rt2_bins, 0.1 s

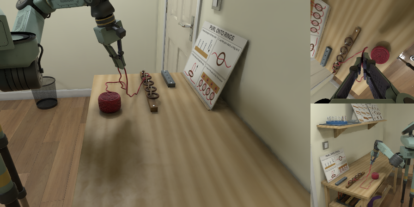R 550 -27 188, 28 -3 -96, -95 -13 -28, 4. Base. Camera 194 -746 462, 51 71 -49, 82 -57 4

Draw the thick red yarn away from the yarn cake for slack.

0 125 123 144 119 122 138 254 128 128 128
